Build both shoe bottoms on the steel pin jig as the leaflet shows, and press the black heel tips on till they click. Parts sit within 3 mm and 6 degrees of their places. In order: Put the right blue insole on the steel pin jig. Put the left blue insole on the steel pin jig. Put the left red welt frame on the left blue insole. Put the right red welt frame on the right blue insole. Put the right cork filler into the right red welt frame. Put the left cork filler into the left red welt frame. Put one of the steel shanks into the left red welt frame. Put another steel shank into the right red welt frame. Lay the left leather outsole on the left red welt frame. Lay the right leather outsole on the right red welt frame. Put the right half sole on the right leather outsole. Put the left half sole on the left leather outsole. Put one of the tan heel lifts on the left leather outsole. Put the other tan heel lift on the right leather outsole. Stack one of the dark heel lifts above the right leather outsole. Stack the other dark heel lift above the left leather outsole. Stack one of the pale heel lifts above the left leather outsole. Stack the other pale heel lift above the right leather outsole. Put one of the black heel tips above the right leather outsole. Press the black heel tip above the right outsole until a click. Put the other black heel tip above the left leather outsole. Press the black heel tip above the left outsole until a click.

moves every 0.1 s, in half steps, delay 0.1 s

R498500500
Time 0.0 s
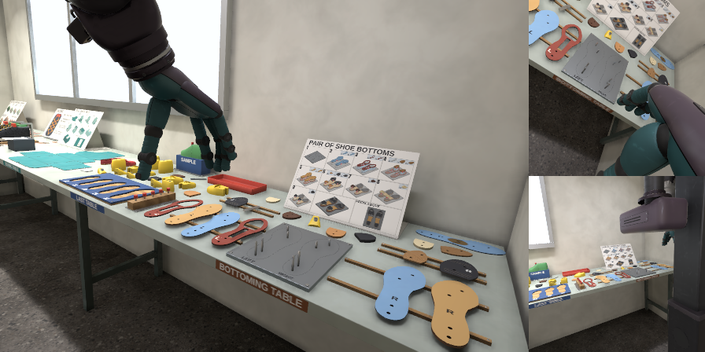C513 R471521355500600500562500579096t515488623i521606624m504606625r487607622l472604602e419394306

R498504500
R498518500e500518500
R498536500e500536500
R498554502e501556496
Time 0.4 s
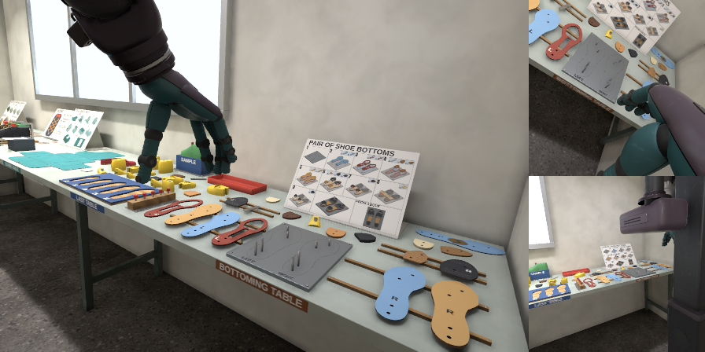C513 R471524354500600500562500579096t515488623i521606624m504606625r487607622l472604602e419397306

R498562502e504564491
R498558502e502562492
R498556500e501558496
R498548500e497548504
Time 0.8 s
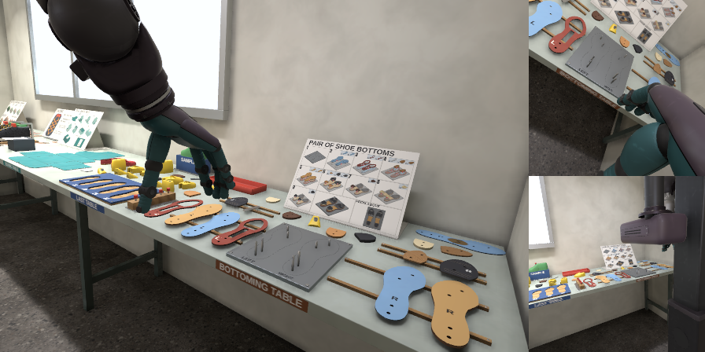C513 R471535355500600500562500579096t515488623i521606624m504606625r487607622l472604602e419408305

R498536500e495534513
hold
hold
hold
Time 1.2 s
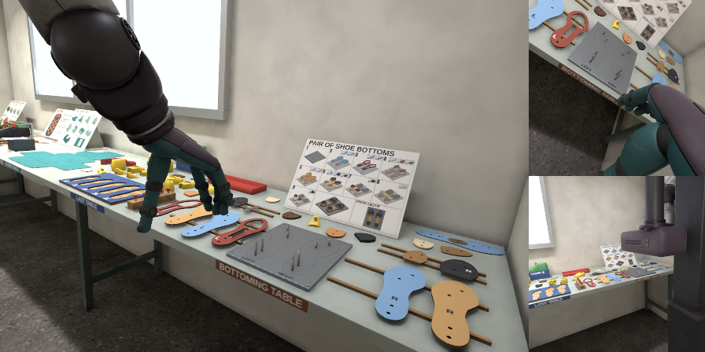C513 R471539355500600500562500579096t515488623i521606624m504606625r487607622l472604602e419412306

R498500500
hold
hold
B502500500
B509499500
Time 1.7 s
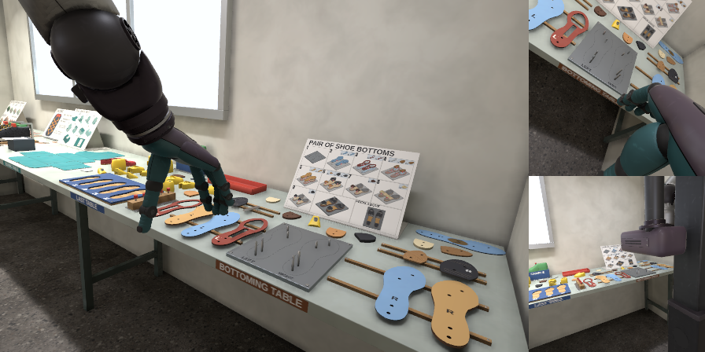C513 R471539355500600500562500579096t515488623i521606624m504606625r487607622l472604602e419412307

B522497500
B535495500
B546494500
B555493500
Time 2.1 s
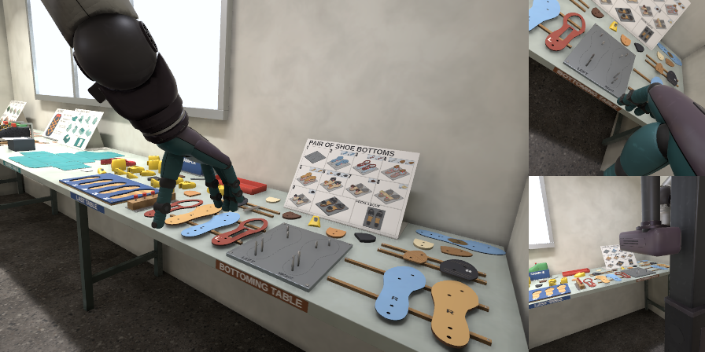C513 R478539362500600500562500579096t515488623i521606624m504606625r487607622l472604602e428412316

R500500502 B561492500
B564492500
B564492500
B562492500
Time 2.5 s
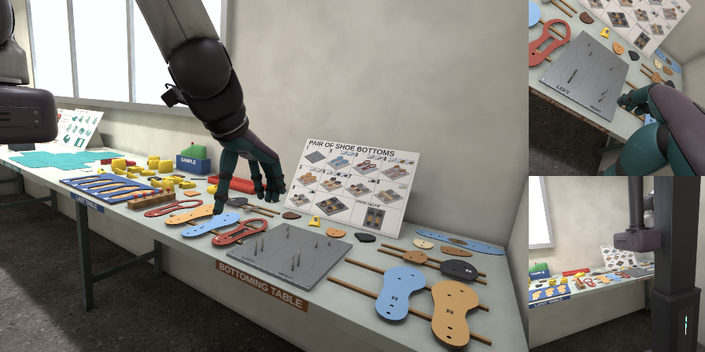C513 R498539380500600500562500579096t515488623i521606624m504606625r487607622l472604602e447412335

B556492500
B548493499
B538495499
B527497500
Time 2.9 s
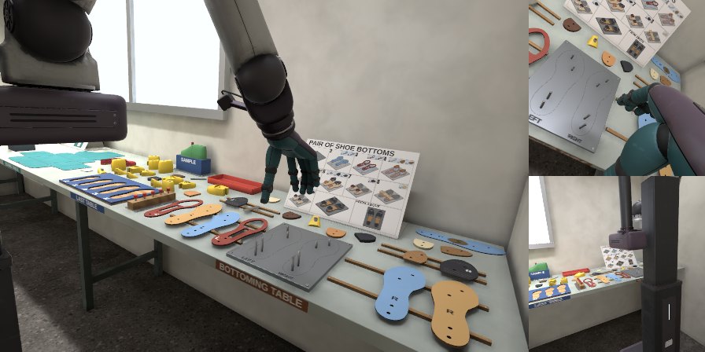C513 R515540397500600500562500579096t515488623i521606624m504606625r487607622l472604602e463412349

B514499500
hold
hold
hold
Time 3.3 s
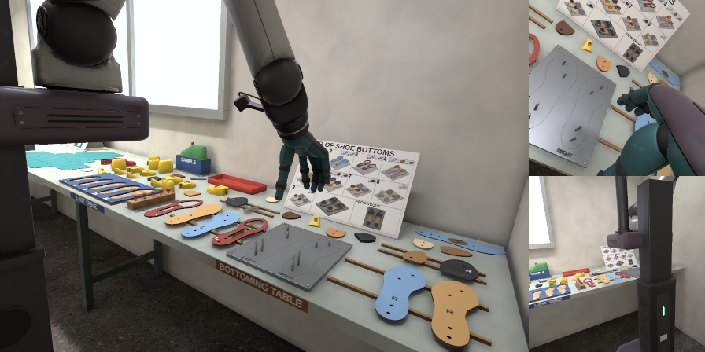C513 R518539400500600500562500579096t515488623i521606624m504606625r487607622l472604602e465412352

hold
hold
hold
hold
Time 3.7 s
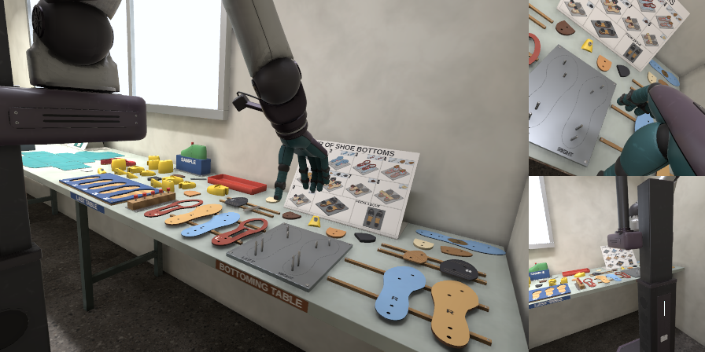C513 R518540400500600500562500579096t515488623i521606624m504606625r487607622l472604602e465412352

R502502500500504500500t500501500i500499500m500499500r500499500l500499500
R529516498500522500500t500512501i500488501m500488500r500488500l500491505
R558534496500542500500t500511501i500487501l500492504
R583548493500560500500t500513501i500488501m500488500r500489500e516644373
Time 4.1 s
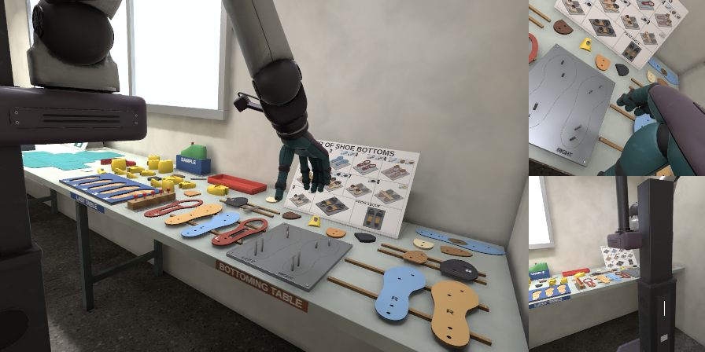C513 R520541400500600500567500574089t515495624i521598625m504600625r488600622l472600605e467418347

R596552489500570500500t500506500i500495500m500495500l501496502e518676373
R611552488500578498500t500504500i500497500m500495500r500495500l500497501e529682410
R619556488498584498500t500505500i500498500m500499500r500497500e545670458
R623562489498588498500t500501500i500499500m500499500r500499500l499500500
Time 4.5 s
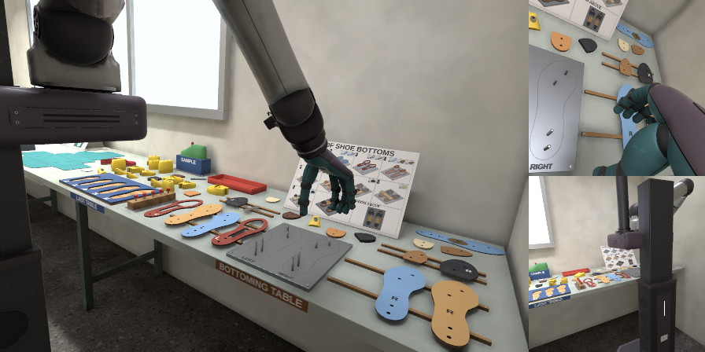C513 R537551398499600500591501541072t515503624i521590626m504591625r488591622l473592608e472446331

R624566491498590498500m500499500r500499500l500500501
R624566491499590496500i500501500e578608567
R624566491498590498500e580606588
R614564491496588497500
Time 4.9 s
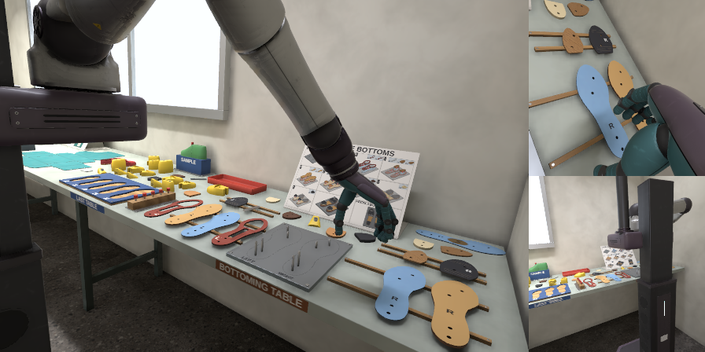C513 R559562397499600501599501489070t515505624i521589626m504590625r488590622l472591609e485466340

R604560493496586497500
R577568496496566497500
R554576497498538498500
R529566498e515560548
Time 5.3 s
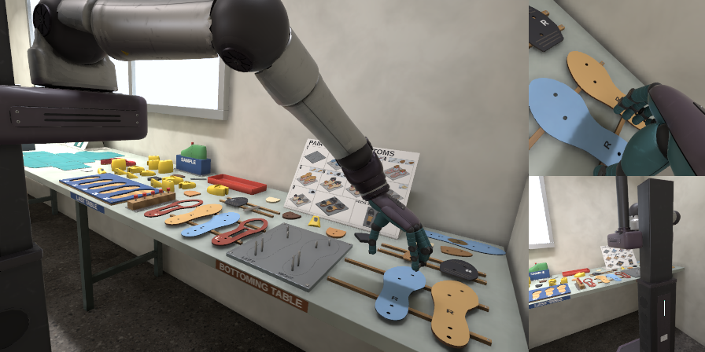C513 R576574395499600500584501446071t515504624i521590626m504590625r488590622l473590609e494480357

R515540499
hold
hold
R498498500
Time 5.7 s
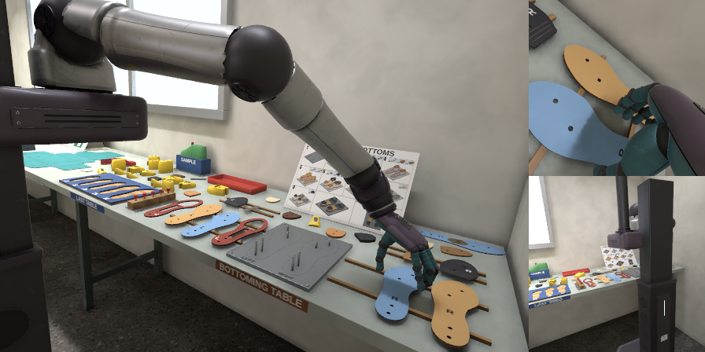C513 R579581395499600500582500443071t515504624i521590626m504590625r488590622l473590609e495485360

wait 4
R496496499
hold
hold
hold
R498516502
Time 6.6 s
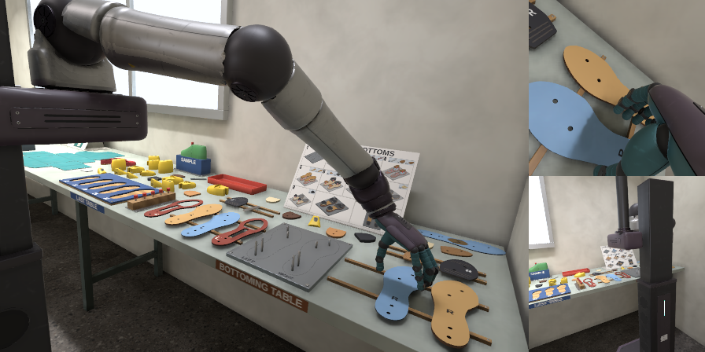C513 R579581395500600500582500443071t515504624i521590626m504590625r488590622l473590609e495484360

R497534505500502498500
R497542505
R497536504
R498526500
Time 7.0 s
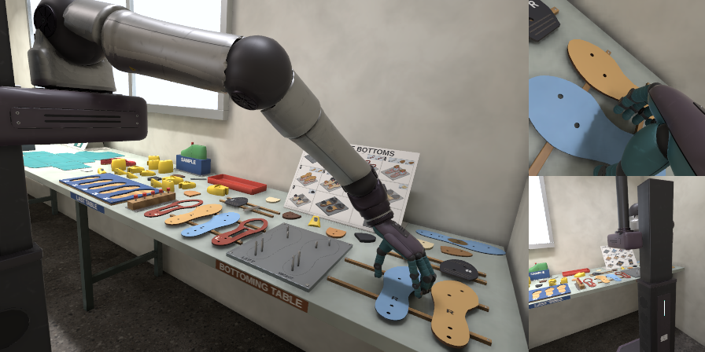C513 R579587396500600500582500443071t515504624i521590626m504590625r488590622l473590609e495488362

R498518500
R498510500500500500500
hold
hold
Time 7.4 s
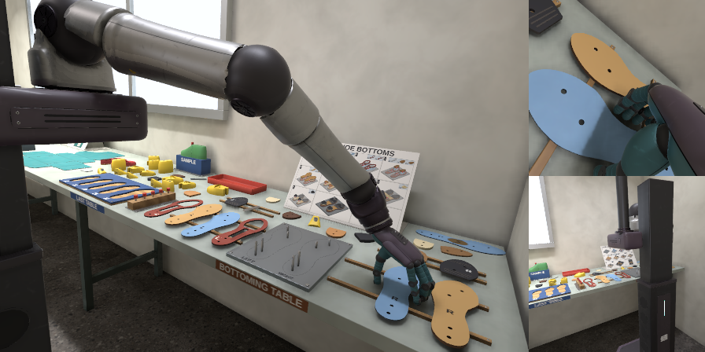C513 R579590396500600500582500442071t515504624i521590626m504590625r488590622l473590609e495490364

hold
Rt500505500i500496500m500495500r500495500l500496500
Rl500496500
Rt500505500m500495500r500495500l500497500
Rt500505500i500496500m500495500r500495500l499501499
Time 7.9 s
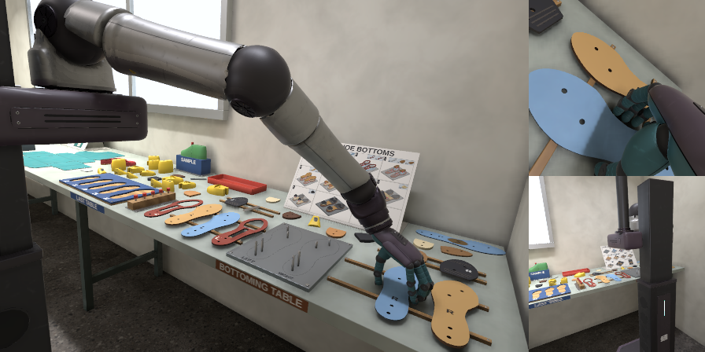C513 R579590396500600500582500443062t515509624i521586626m504585625r488585622l474583611e495490364

Rt500504500i500496500m500495500r500495500l499503498
Rt500504500i500496500m500495500r500495500l499507498
Rt500504500i500496500m500495500r500495500l499508498
Rt500499500i500495500m500495500r500495500
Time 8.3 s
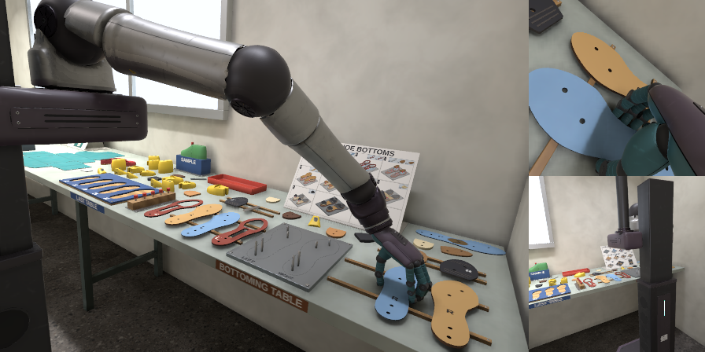C513 R579590396500600500582500443054t515512624i521582626m504579625r488580622l473586610e495490364

Rt500501500i500500499m500499500r500499500
Rt500507500i500499500
Rt500514499i500498500m500500499r500499500
Rt500515498i500495500m500498499
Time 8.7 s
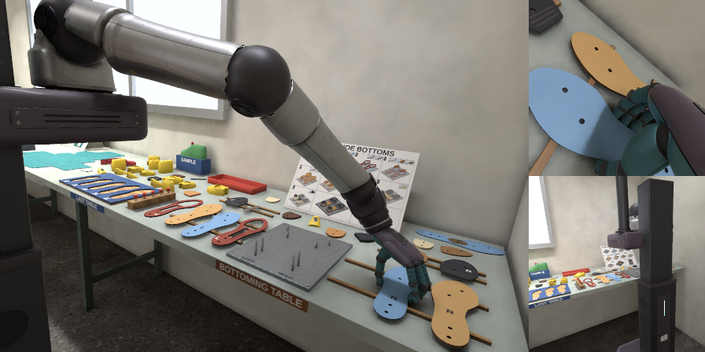C513 R579590396500600500582500443053t516513625i521582626m504579626r487579622l472590609e495490364

Ri500493499m500496499
Ri500491499m500494499r500497499
hold
Ri500492500
Rt500514499i500493500m500496500
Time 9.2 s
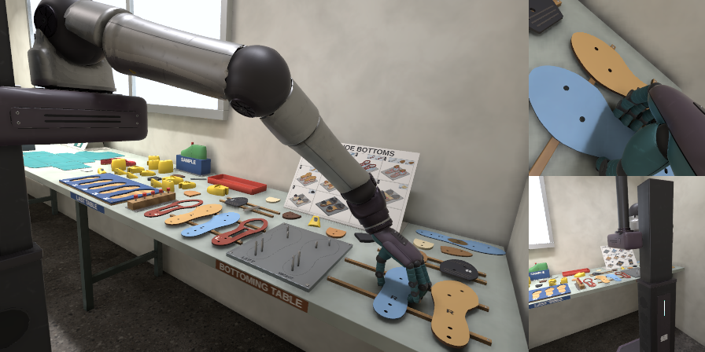C513 R579590396500600500582500443051t516513624i521581625m504578625r487578621l472590609e495490364

hold
R498488500
R498472500
R496444501
R491416504e498450471
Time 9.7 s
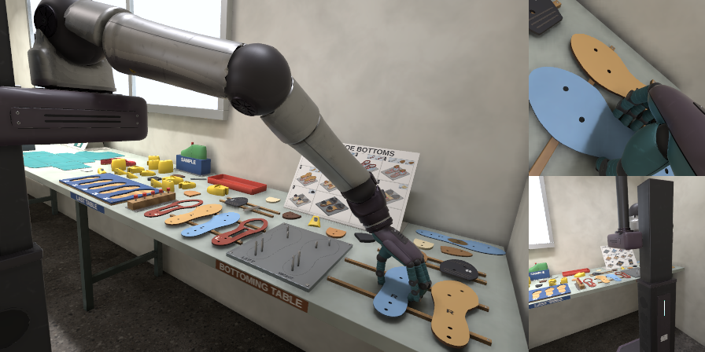C513 R579587396500600500582500443051t516513625i521581626m504578626r487578621l472590609e495487362

R472410519e495444466
R438430542502498500500e492452468
R411460565502498498500e496464481
R394482578502498498500t499513498r500499500e499478494
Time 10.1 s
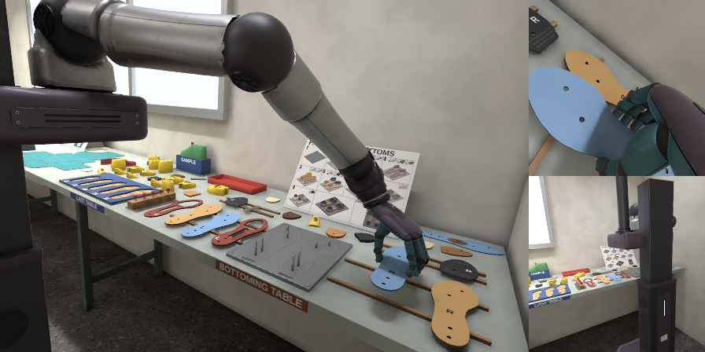C513 R573574400500600501582500443051t516513625i521581626m504578626r487578621l472590609e494479357

R391494581502498498500e503490505
R389496581502498498500e504498509
R389498581504498499500e507500516
R389498583504498499500e509508524
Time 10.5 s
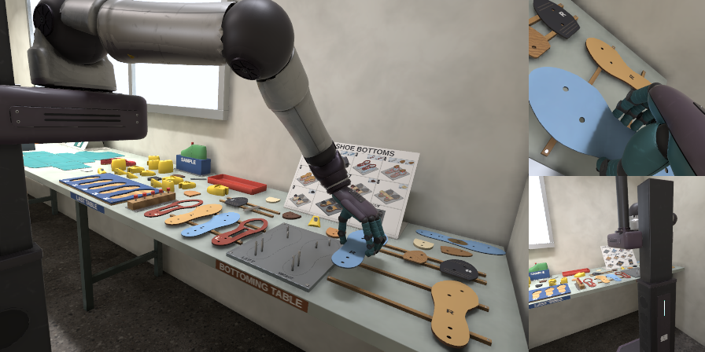C513 R554573414502600502583499444051t515513624i521581626m504578626r487579621l472590609e495477358

R398506577e510512529
R416520562502498498500e510526533
R440526543
R465520523
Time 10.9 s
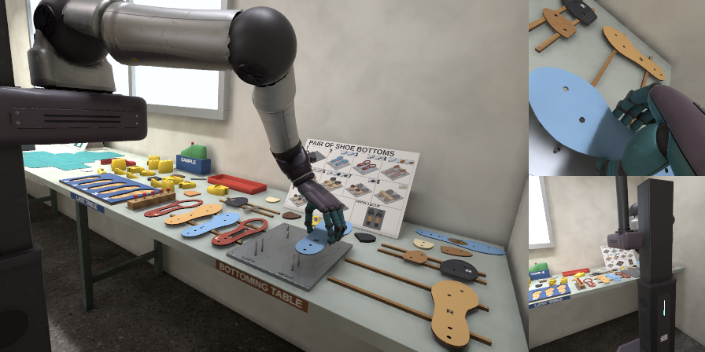C513 R538575427503600504583499445051t515513624i521581626m504578626r487579621l472590609e497481363

hold
hold
hold
R496502497500498500500
R496506497500498498500
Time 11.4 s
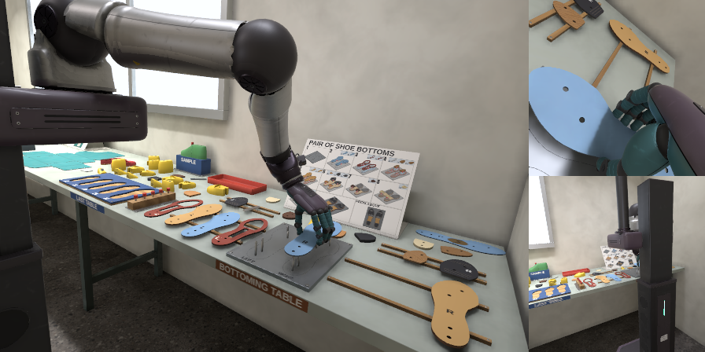C513 R535577429503600504583500445051t515513624i521581626m504578626r487579621l472590609e497482364

R496508497
R498510500
R498512500
R498512500
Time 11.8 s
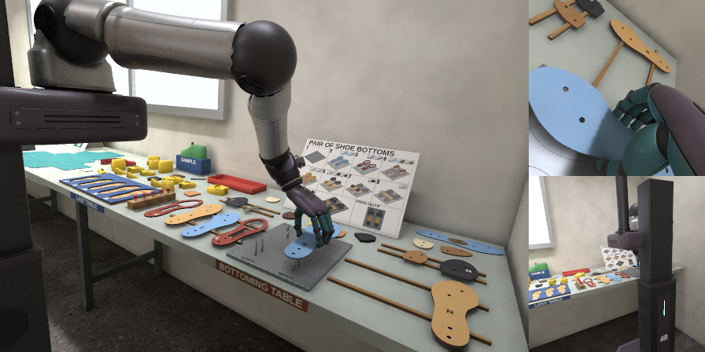C513 R535578429504600504584499446051t515513624i521581626m504578626r487579621l472590609e497483364

R498508500
hold
hold
hold
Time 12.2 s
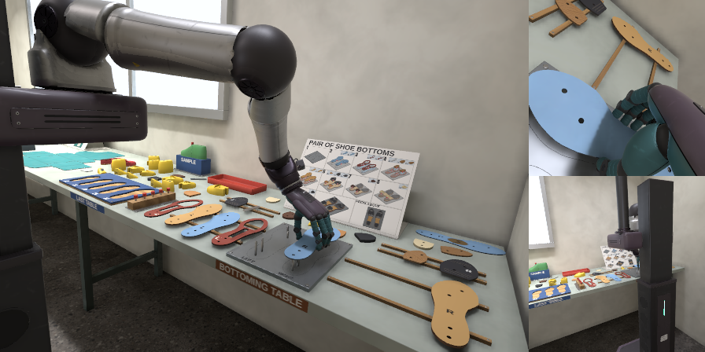C513 R535580429504600504584499446051t515513624i521581626m504578626r487579621l472590609e497483365

R498506500496500501500
R500512500493500505500
R500516500491500504500
R498516502493500505500
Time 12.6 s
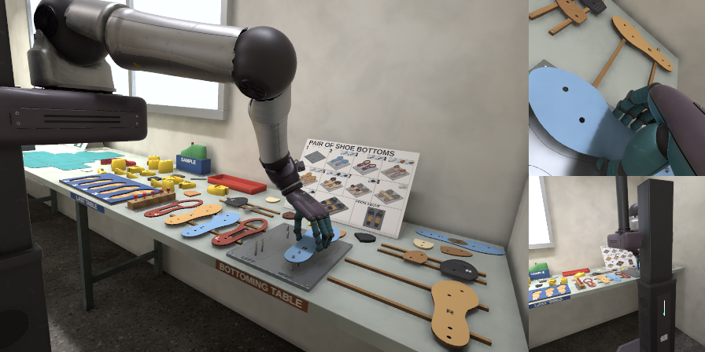C513 R535581429502600502584499446051t515513624i521581626m504578626r487579621l472590609e497484367

R498516500
R498520500
R498522500e497520504
R498522500
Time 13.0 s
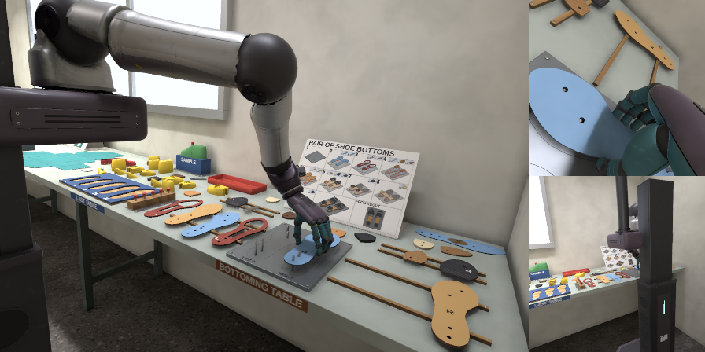C513 R535585429501600499584499446051t515514624i521581626m504578626r487579621l472590609e498486369

R498514500m500495498
hold
hold
hold
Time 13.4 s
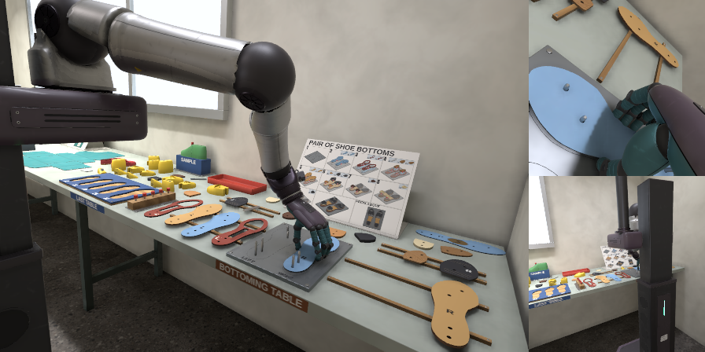C513 R535587429501600499584499446051t515513624i521581626m504578625r487579621l472590609e497488369

hold
Rt500510499i500495499m500496499r500499500
Rt500503500i500498500m500499500
Rt500499500i500501500m500501500r500501500l500501500
Rt500497500i500503500m500503500r500503500l500503499
Rt500495500i500505500m500505500r500506500l500505498
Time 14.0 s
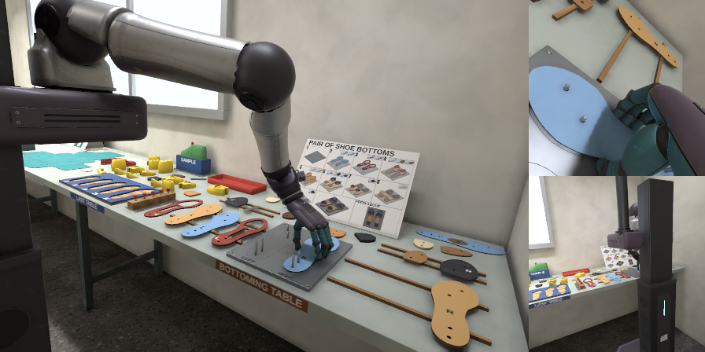C513 R535587429501600499584499446055t515512624i521583626m504580625r487580621l472591609e497488369

Rt500495500i500505500m500506500r500506500l500502499
Rt500495500i500502500l500498501
Rr500502500l500496501
R498494500t500498500i500499500
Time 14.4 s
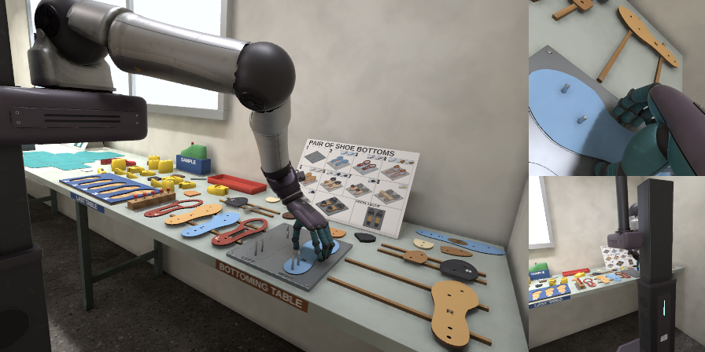C513 R535587429501600499584499446064t515507624i521587626m504586625r487586621l473590609e497488369

R498464500
R493432503t500501500
R470416516e504456491
R440426532t500498500i500503500m500504500r500504500l500503499e505466503
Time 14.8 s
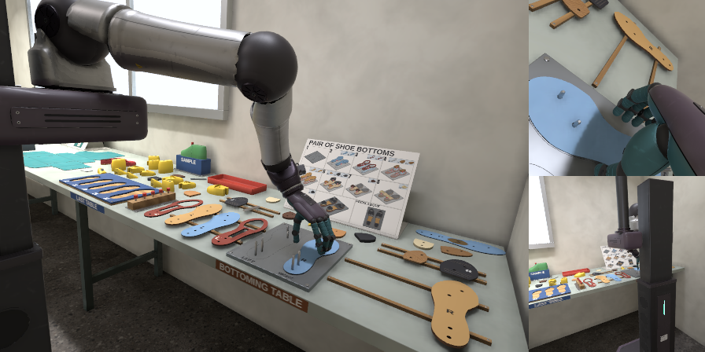C513 R534579429501600499584499446064t515507624i521586626m504586625r487586622l473589609e498482367

R412452549e507492524
R398476558500502500500e509510543
R388492565l500501500e510524559
R387498564e509530565
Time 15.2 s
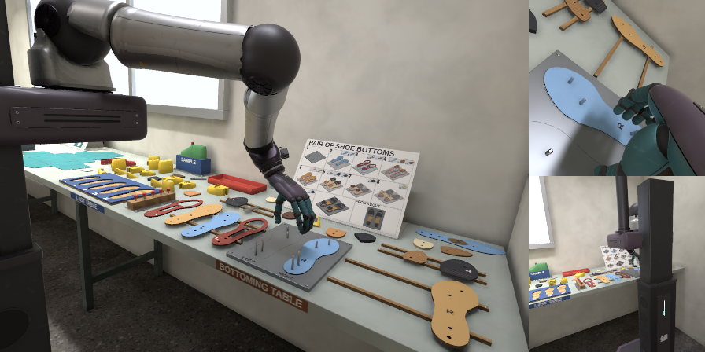C513 R518573439501600500584499445070t515504624i521589626m504589625r487590622l472592608e499482373

R387500564500502502500e505538573
R387500564e502540578
R386500566e503522593
R387500564500502500500e505490615
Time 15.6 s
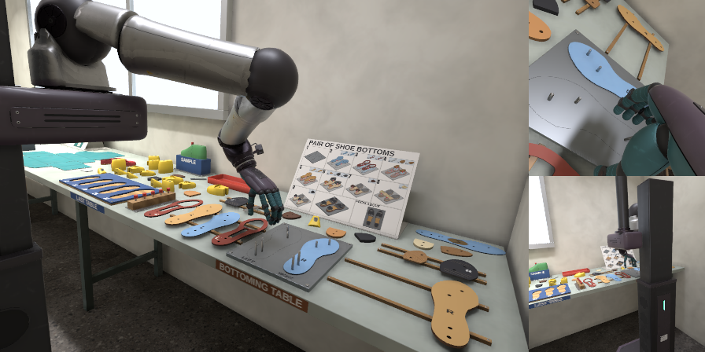C513 R498573450500600499583499444070t515504624i521589626m504590625r487590622l472592608e500488387

R387498564e500464635
R387498564500502500500e492448647
R387500564e478464643
R391508561502502502500e468478632
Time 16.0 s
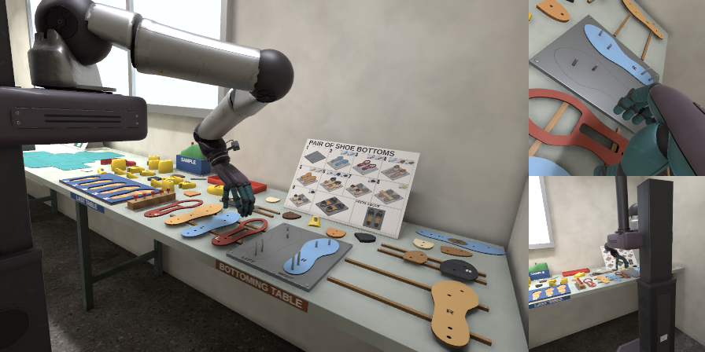C513 R479573462501600500582499443070t515504624i521589626m504590625r487590622l472592608e499482411

R414530548e466500605
R442552531e470516575
R472546515e479526541
R489526504e490516516
